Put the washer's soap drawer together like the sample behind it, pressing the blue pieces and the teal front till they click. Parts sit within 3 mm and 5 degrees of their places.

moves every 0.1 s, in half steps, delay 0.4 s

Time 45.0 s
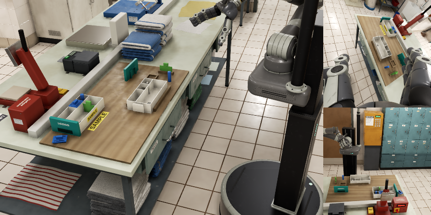C535 R552683673429562467437465569152t500408676i530590678m500590678r470590678e691672723

hold
B500500502
B500500508
B500500516
B500500523
B500500530
B500500538
R500500497 B500500545
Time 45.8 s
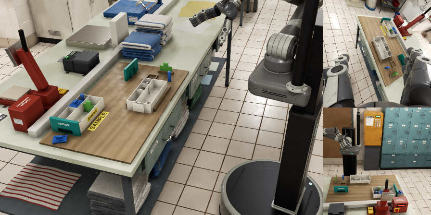C535 R552683670430562465435465568152t500408676i530590678m500590678r470590678e689673724

B500500550
B500500556
B500500562
B500500567
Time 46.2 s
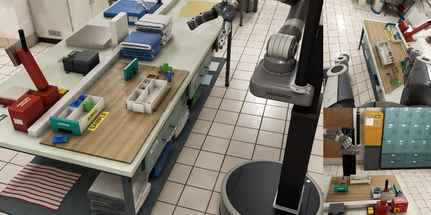C535 R549683659434562457428465560152t500408676i530590678m500590678r470590678e679672728

B500500570
B500500574
B500500577
B500500579
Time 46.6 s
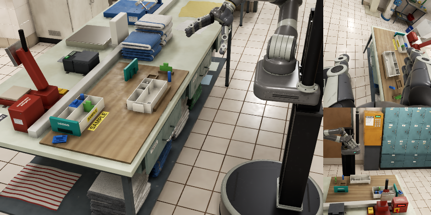C535 R547683640443562446418465545152t500408676i530590678m500590678r470590678e661672732

B500500581
B500500582
B500500582
B500500581
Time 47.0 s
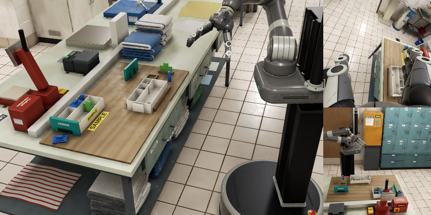C535 R549683616458562434410465525152t500408676i530590678m500590678r470590678e639672732

B500500579
B500500578
B500500575
B500500572
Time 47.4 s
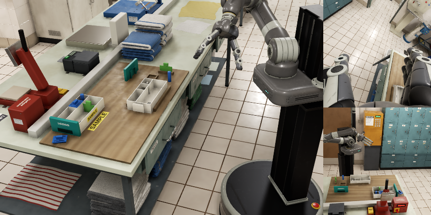C535 R558683591476562426406465502152t500408676i530590678m500590678r470590678e616672727

B500500567
B500500562
B500500557
B500500552
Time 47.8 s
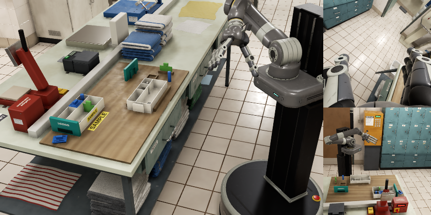C535 R572683572494562422408465480152t500408676i530590678m500590678r470590678e596672717

B500500545
B500500538
B500500531
B500500524
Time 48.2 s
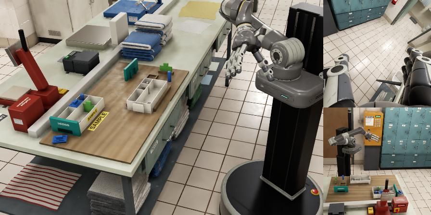C535 R585683559508562422414465464152t500408676i530590678m500590678r470590678e583672706

B500500517
R497500500 B500500509
B502500503
B508500500
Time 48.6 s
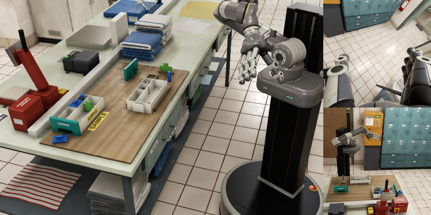C535 R593683553515562423418465455152t500408676i530590678m500590678r470590678e577672699

B516500499
B525500500
B534500500
B542500500
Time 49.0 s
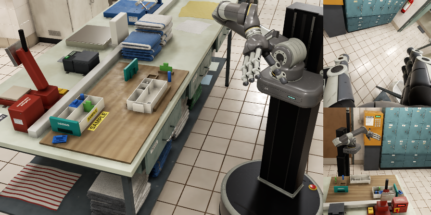C535 R594683551517562423418465454152t500408676i530590678m500590678r470590678e575672697

B549500500
B555500500
R500500500 B560500501
B564500501
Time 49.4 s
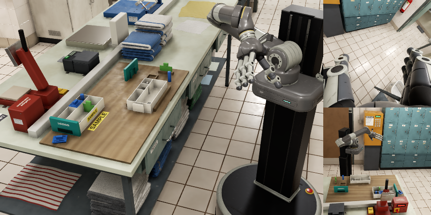C535 R583683541517562423418465454152t500408676i530590678m500590678r470590678e565672687

B566500501
B568500501
B568500501
B567500500
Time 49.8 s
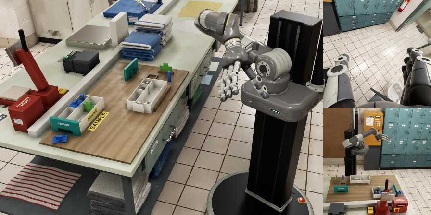C535 R565683522517562423419465454152t500408676i530590678m500590678r470590678e546672668

B564500500
B561500501
B556500501
B550500500
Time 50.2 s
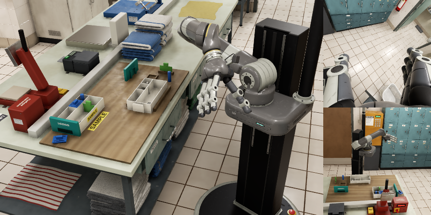C535 R544684500517562424419465453152t500408676i530590678m500590678r470590678e525672646

B543500500
B535500501
B527500501
B518500500
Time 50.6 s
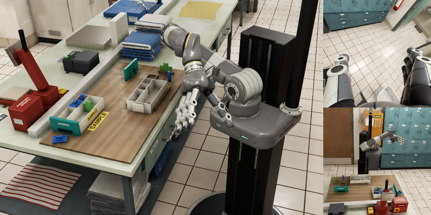C535 R527684482517562424419465453152t500408676i530590678m500590678r470590678e508672628

B509500500
B503500497
B500500491
B499500482
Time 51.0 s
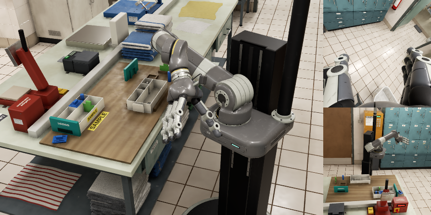C535 R518684473517562424419465453152t500408676i530590678m500590678r470590678e499672619

B499500474
B500500465
R499500502 B500500457
B500500450
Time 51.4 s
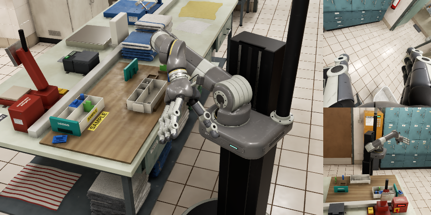C535 R516683474515562423418465455152t500408676i530590678m500590678r470590678e500672620

B500500444
B500500438
B500500433
B500500429
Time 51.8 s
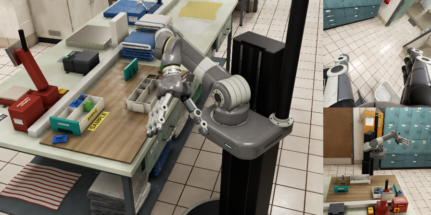C535 R505684482505562422413465466152t500408676i530590678m500590678r470590678e508673629

B500500425
B500500422
B500500420
R499500502 B500500420
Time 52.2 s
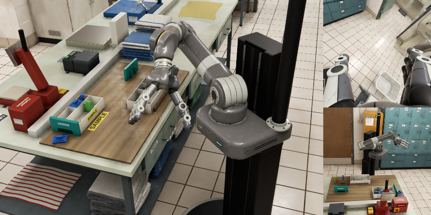C535 R491683497489562422407465485152t500408676i530590678m500590678r470590678e524673641

B500500420
B500500421
B500500423
B500500426
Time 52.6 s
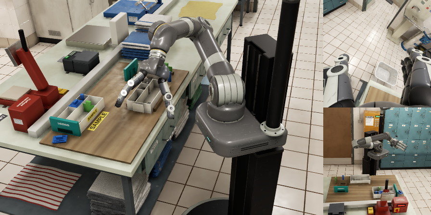C535 R478683519471562427407465508152t500408676i530590678m500590678r470590678e545673650

B500500430
B500500434
R500500497 B500500440
B500500446
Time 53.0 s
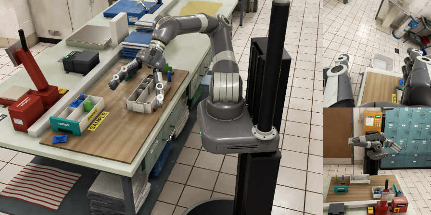C535 R471684542454562436411465530152t500408676i530590678m500590678r470590678e567673654

B500500454
B500500461
B500500468
B500500477
